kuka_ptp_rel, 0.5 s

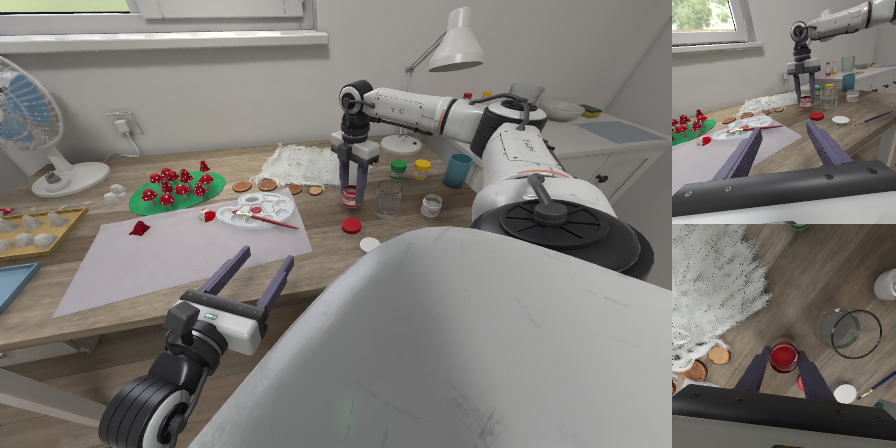R joints 71 84 -70 81 -92 90 -79, 399 -582 48, 0 0 -100, -97 24 1, 50. L joints 27 6 -61 106 -146 32 -5, 393 -246 99, 31 -93 -17, -95 -32 0, 82. Torso joints 243. Camera 116 -69 467, 40 -61 -68, -83 -55 0

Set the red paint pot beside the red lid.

R: PTP_REL {A1 -1.26, A2 0.04, A3 -0.68, A4 -0.13, A5 0.20, A6 -1.95, A7 -0.17}
R: GRIP(72.0)
